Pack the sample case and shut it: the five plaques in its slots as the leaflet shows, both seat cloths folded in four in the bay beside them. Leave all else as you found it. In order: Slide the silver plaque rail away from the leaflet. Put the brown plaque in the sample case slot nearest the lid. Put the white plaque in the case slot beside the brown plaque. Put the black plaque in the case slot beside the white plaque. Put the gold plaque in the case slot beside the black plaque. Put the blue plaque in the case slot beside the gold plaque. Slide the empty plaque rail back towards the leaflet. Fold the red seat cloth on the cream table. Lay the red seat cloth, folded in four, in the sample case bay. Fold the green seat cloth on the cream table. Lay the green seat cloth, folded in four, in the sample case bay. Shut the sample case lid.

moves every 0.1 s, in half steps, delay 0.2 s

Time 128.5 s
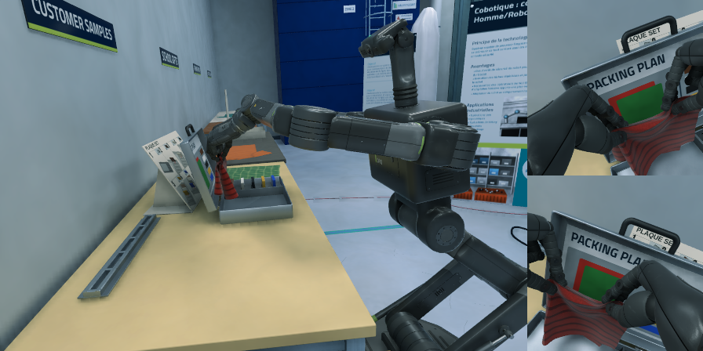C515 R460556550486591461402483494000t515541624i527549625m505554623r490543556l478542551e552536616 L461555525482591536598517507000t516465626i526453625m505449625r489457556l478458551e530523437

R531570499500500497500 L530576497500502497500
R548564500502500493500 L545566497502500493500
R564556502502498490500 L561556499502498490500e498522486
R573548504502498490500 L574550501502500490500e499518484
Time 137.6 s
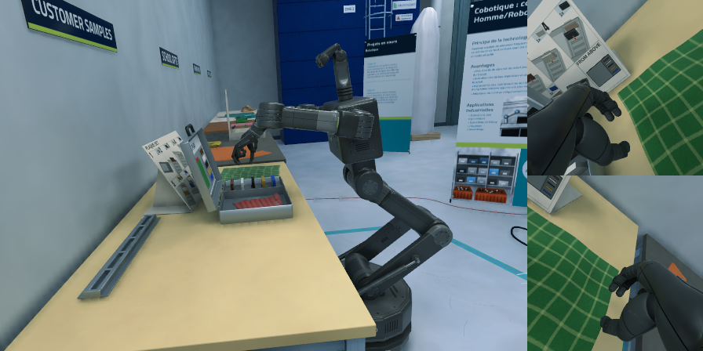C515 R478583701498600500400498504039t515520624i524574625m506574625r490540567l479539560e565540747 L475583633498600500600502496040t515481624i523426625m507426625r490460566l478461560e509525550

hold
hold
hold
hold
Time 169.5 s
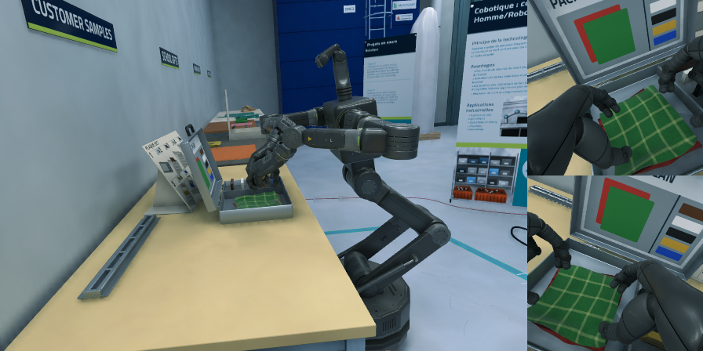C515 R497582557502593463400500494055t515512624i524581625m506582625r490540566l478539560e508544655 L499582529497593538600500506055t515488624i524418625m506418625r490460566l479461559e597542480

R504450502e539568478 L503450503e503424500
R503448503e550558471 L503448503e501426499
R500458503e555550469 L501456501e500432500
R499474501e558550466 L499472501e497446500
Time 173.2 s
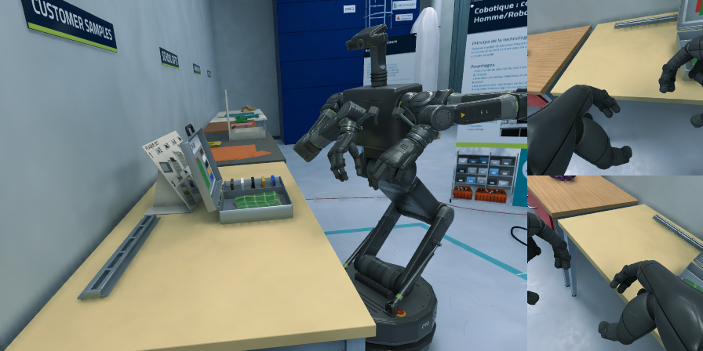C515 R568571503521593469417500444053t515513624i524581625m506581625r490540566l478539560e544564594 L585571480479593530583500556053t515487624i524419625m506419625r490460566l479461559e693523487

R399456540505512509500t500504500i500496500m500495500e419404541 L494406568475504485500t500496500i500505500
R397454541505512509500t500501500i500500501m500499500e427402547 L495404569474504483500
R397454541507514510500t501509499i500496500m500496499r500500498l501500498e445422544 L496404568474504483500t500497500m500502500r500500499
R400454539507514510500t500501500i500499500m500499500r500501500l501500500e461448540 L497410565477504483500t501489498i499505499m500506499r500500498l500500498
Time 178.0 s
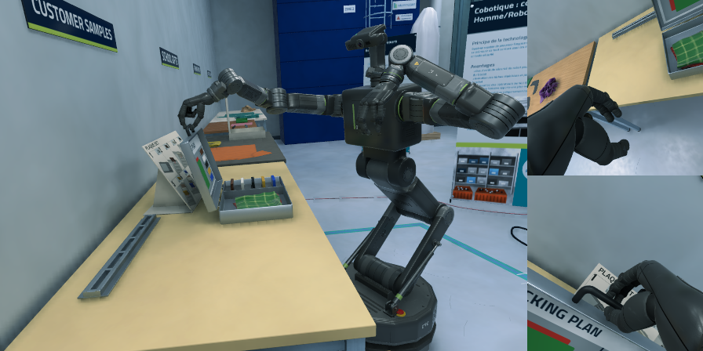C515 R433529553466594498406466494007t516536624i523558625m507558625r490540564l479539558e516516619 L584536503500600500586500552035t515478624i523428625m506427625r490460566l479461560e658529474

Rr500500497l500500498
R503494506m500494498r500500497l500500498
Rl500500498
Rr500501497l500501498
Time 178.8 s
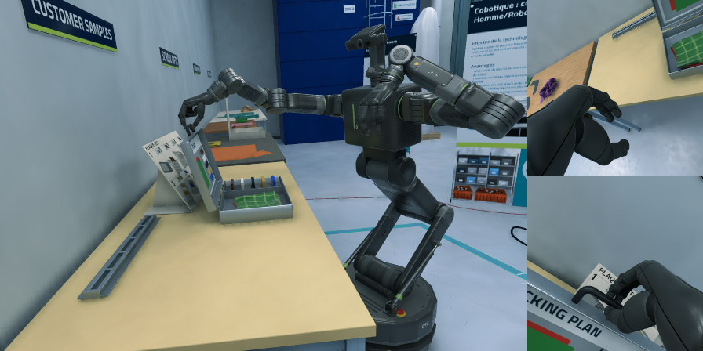C515 R433529553466594498406466494006t516536623i523557625m506557625r490541557l479541552e516516619 L584536503500600500586500552035t515478624i523428625m506427625r490460566l479461560e658529474

R591482512t500505499m499497499r499501499
R611486513t500504499i500498499m499498499r499502499
R618492512500500500500t500501500i500499500m500499499r500501501l500500501
R618502512r500500502l501499502
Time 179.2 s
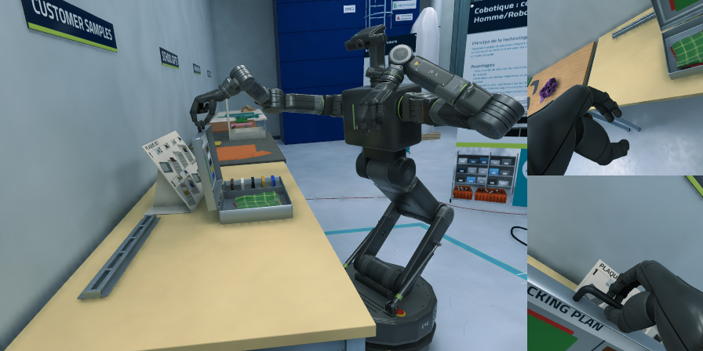C515 R447527554465594498407465494006t515536624i524557625m506557625r490542556l478542551e513516626 L584536503500600500586500552035t515478624i523428625m506427625r490460566l479461560e657529474

R617510513t499500500r500499503l501499503
R616522512t499500500i500500499m499500500r500499503l501499503e497510511
R614530510t499499500i500501500r500499503l500499503
R611540510501500499500t500501500i500499500m500499500r500499503
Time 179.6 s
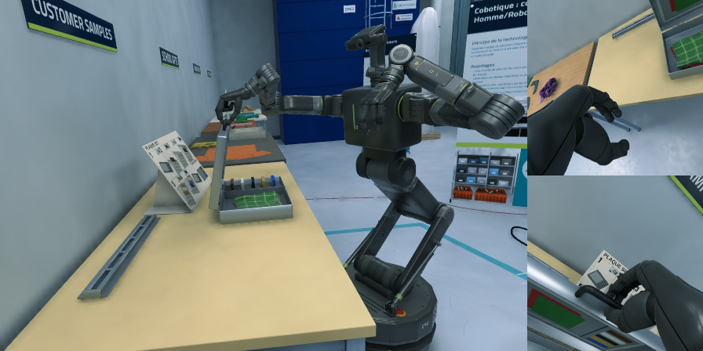C515 R470528556464593497407464494007t515535624i524557625m506557625r490542559l479541554e511519633 L584536503500600500586500552035t515478624i523428625m506427625r490460566l479461560e657529474

R609548510t501503499e500504494
R604556508500500500500t501504499i500498499m500497499e502484496
R599564508t500503499r500500499e503474494
R593574508t500502500i500499500m500498500e508470485
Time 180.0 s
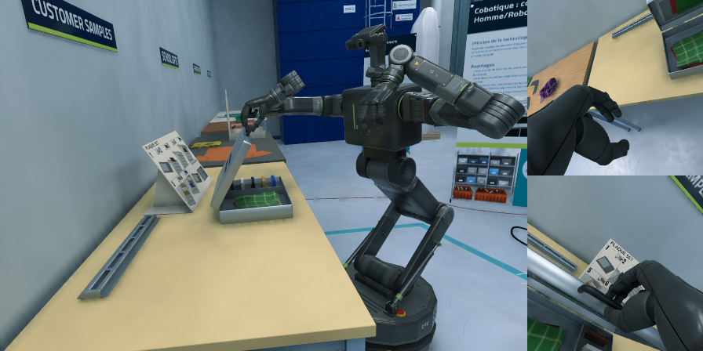C515 R491536557464593497407464494007t515535624i524556625m506557625r490541562l478540556e511521634 L584536503500600500586500552035t515478624i523428625m506427625r490460566l479461560e658529474

R586580509t500501500m500499500r500501500e511468477
R579584510r500500501e511478471
R572590508l501500501e513490461
R562596506500500500500r500500501e517494453
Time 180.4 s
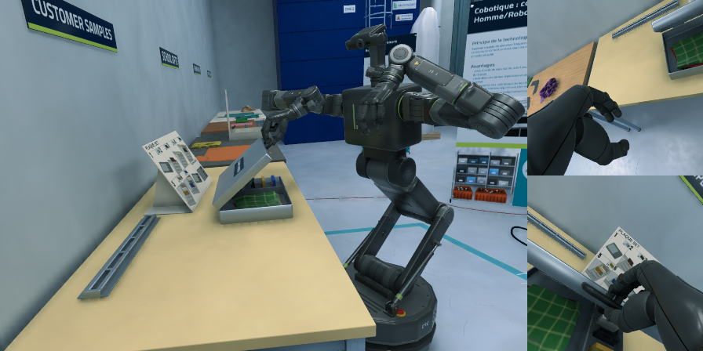C515 R509551558463593497407463494006t515534624i524556625m506556625r490541562l478540556e512516631 L584536503500600500586500552035t515478624i523428625m506427625r490460566l479461560e657529474

R555600507t500501500m501500500r500500501e521494446
R546598507r500500501l500500501e526494442
R537590505e522498450
R522572504i499500500m499499499r500500501e519514459
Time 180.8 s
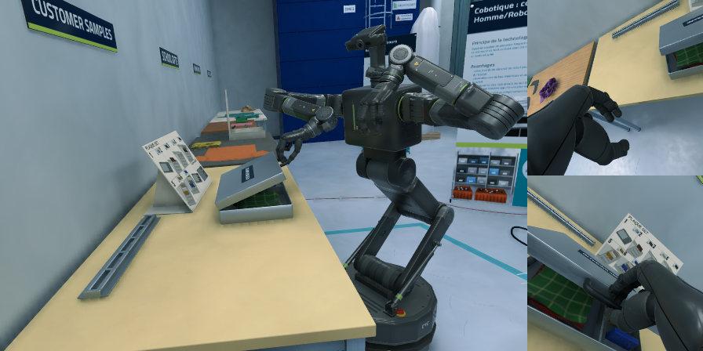C515 R521571559463593497407463494007t515534625i524556625m507556625r490541563l479540557e515514623 L584536503500600500586500552035t515478624i523428625m506427625r490460566l479461560e657529474

R514552504500500500500e508522476
R508538503e505526482
R506528503
R506532503i501500500m500499500
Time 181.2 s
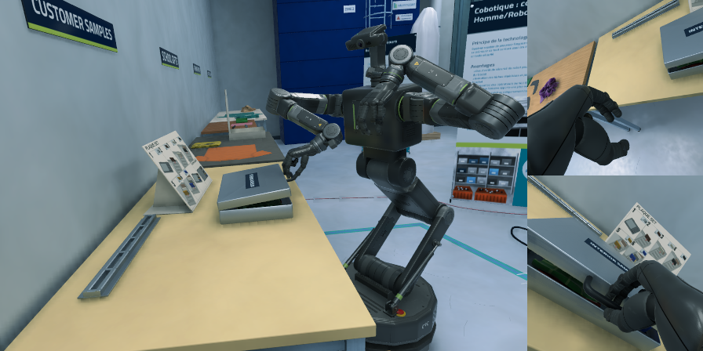C515 R525585559463593498408463494008t515533625i523557625m506557625r490541564l479540558e518516615 L584536503500600500586500552035t515478624i523428625m506427625r490460566l479461560e657529474

R506528503
R506522503t500501500i500499500
R504512502t500501500i499500500m500500499
R503504503t500499500i499500500m500501499
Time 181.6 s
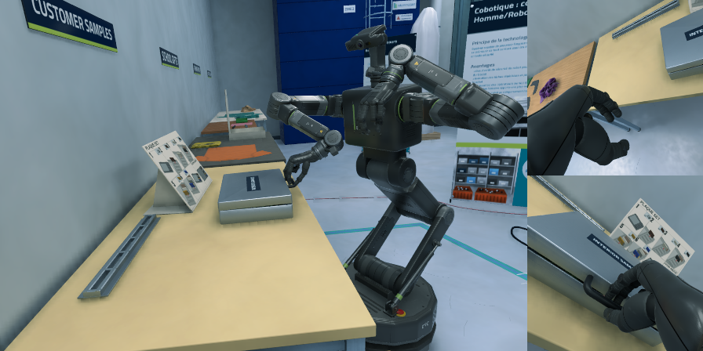C515 R526590559463593498407463494009t515533625i524557626m506557626r490541564l479540558e519521613 L584536503500600500586500552035t515478624i523428625m506427625r490460566l479461560e657529474

Rt500498500i499501500m500502500
Rt500497500i500502500m500502500
Rt500496500i500503500m500503500
R500500503i500505499m500506500r500500501l500500501
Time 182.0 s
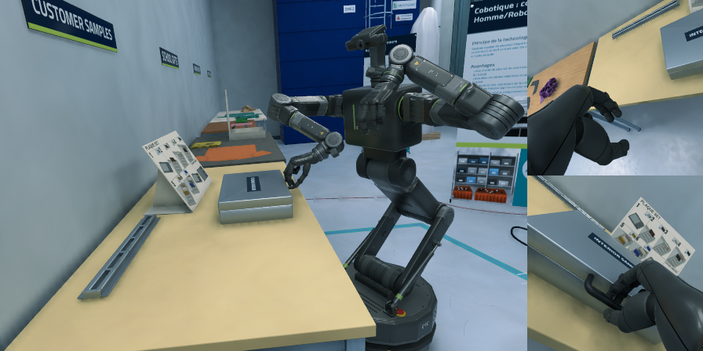C515 R526592559462593497408462494011t515532625i523559626m506558625r490541564l479540558e519522612 L584536503500600500586500552035t515478624i523428625m506427625r490460566l479461560e657529474

Rt500499500m500506500
R500494503i500502499m500506500r500500501
R506478503t501501499i501500500m500506500l500499501
R513458502t501498499i501503500m500509500
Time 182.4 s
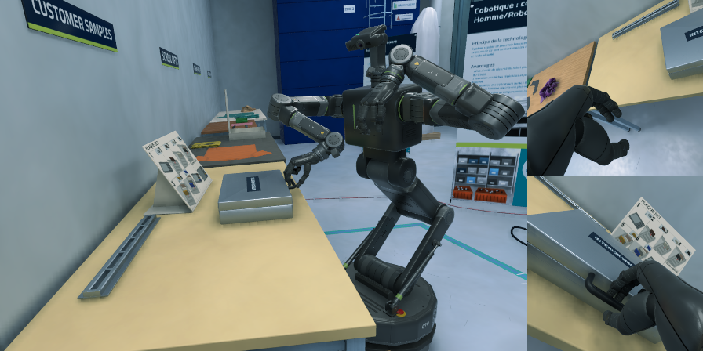C515 R527592559463593498408463494018t514529625i523564625m506561625r490541565l478540559e519522612 L584536503500600500586500552035t515478624i523428625m506427625r490460566l479461560e657529474

R518444502t500492499i500508500m500511500r500499501e509464495
R520434504t500487500i500513500m500512500e513434496
R515412502t500484500i500516500m500513500e524398497
R511392503t500483500i500517500m500514500e538368506
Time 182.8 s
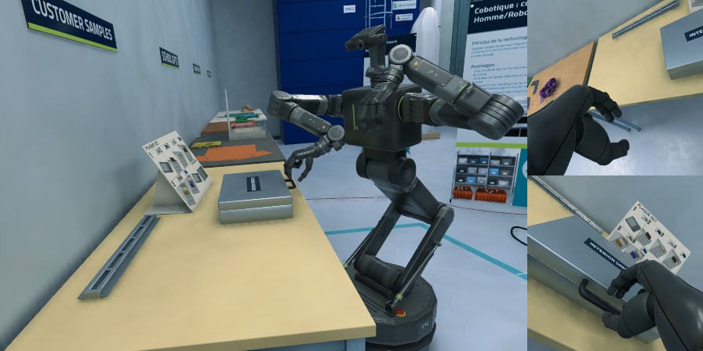C515 R529584559463593498407463494031t515525624i524569625m506572625r490540566l478539560e519519612 L584536503500600500586500552035t515478624i523428625m506427625r490460566l479461560e657529474

R508384503t500487500i500513500m500511500e543364521
R506386503i500507500e545380529
R506406503e532416530
R504434504e520452522
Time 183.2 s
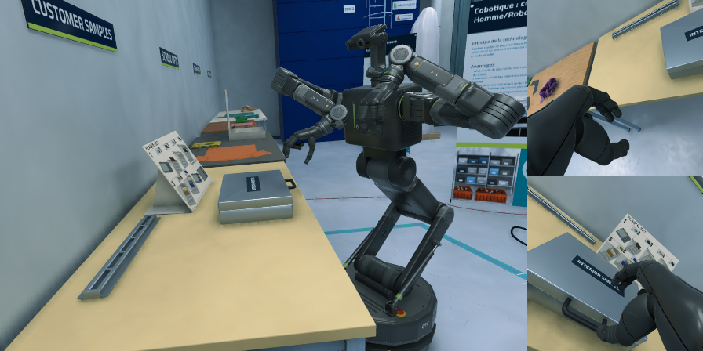C515 R531564559462593497408462494067t515506624i524588625m506588625r490540566l478539560e525496613 L584536503500600500586500552035t515478624i523428625m506427625r490460566l479461560e657529474

R503468503
hold
R499498501
hold
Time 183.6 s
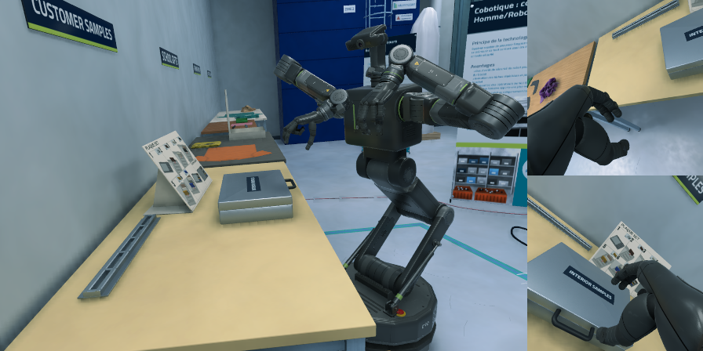C515 R532553560463593498407463494070t515504624i524589625m506589625r490540566l478539560e530484618 L584536504500600500586500552035t515478624i523428625m506427625r490460566l479461560e657529474

hold
hold
hold
R499500501
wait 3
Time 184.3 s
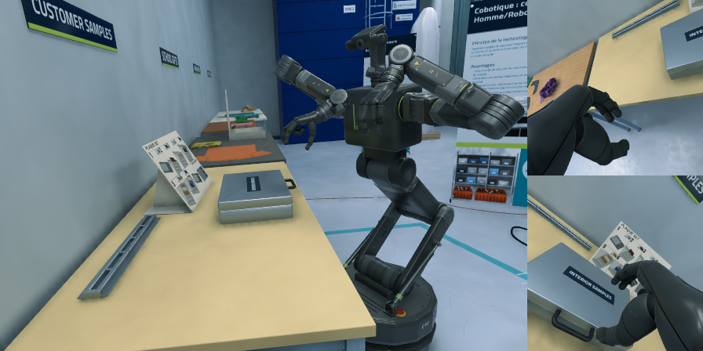C515 R532553559463593498407463494070t515504624i524589625m506589625r490540566l478539560e530484618 L584536503500600500586500552035t515478624i523428625m506427625r490460566l479461560e657529474

hold
hold
hold
hold
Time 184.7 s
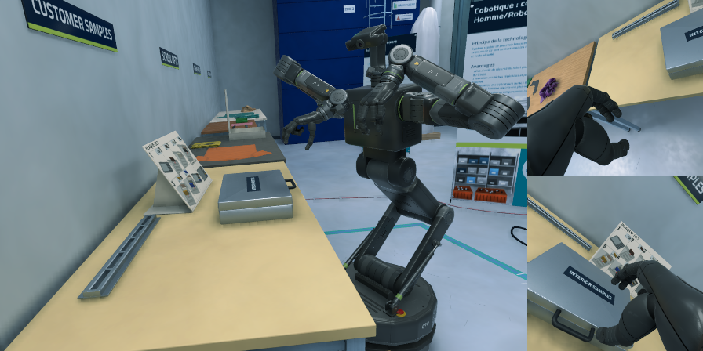C515 R532553559463593498407463494070t515504624i524589625m506589625r490540566l478539560e530484618 L584536503500600500586500552035t515478624i523428625m506427625r490460566l479461560e657529474

hold
hold
hold
